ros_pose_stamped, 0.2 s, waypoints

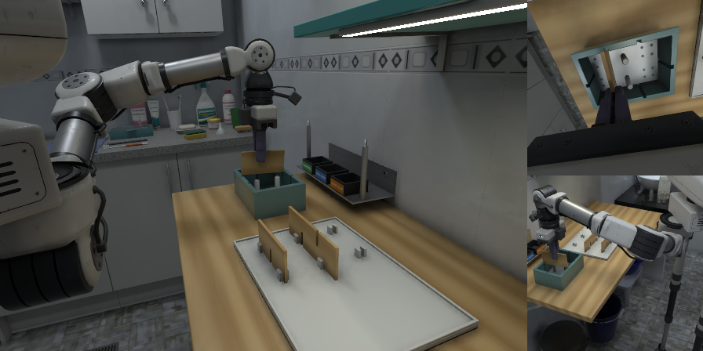R 709 25 110, -4 2 -100, -56 -83 0, 4. Camera 130 -430 317, 75 58 -33, 60 -80 -5
pose: {position: {x: 0.7088, y: 0.0254, z: 0.1097}, orientation: {x: -0.957, y: 0.291, z: 0.021, w: 0.005}}
gripper: {position: 0.0037}

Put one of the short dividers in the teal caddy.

pose: {position: {x: 0.7088, y: 0.0247, z: 0.1037}, orientation: {x: -0.957, y: 0.291, z: 0.009, w: 0.002}}
gripper: {position: 0.0000}
